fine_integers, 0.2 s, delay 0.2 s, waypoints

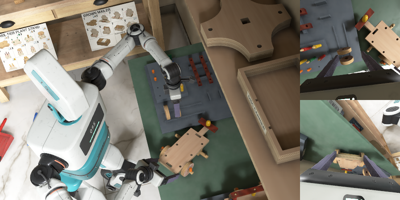R 423 25 69, 27 57 -78, -91 42 0, 110. L 389 327 121, 0 -3 -100, 42 -91 3, 92. Base. Camera 735 -601 1587, -27 52 -81, 95 30 -12
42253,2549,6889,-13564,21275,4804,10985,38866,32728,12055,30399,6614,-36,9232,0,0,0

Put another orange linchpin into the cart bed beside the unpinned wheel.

42112,2240,5841,-13245,20781,5165,9973,39047,34793,11855,30433,7603,-82,9232,-10,6,0
